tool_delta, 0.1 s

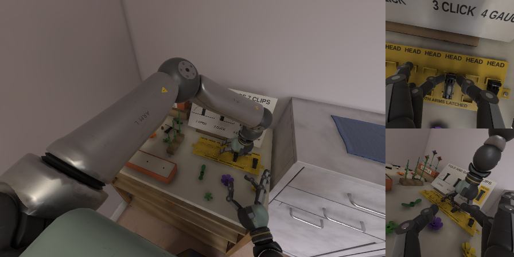R 169 524 256, -17 -2 99, 87 -48 14, 43, tips 0 -31 145, 23 100 132, 0 29 146, -23 100 132. L 215 605 449, 2 96 27, 95 7 -31, 21, tips 0 22 145, 23 -78 145, 0 -17 147, -23 -78 145. Base. Head 23 44. Camera 1416, 0 70 72, 100 0 0

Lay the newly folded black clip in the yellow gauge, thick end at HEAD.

R500500500500500500501t500500500i500504496m500500500r500504496 L500500500500500500505t500503500i500494497m500496500r500494497 B500500500
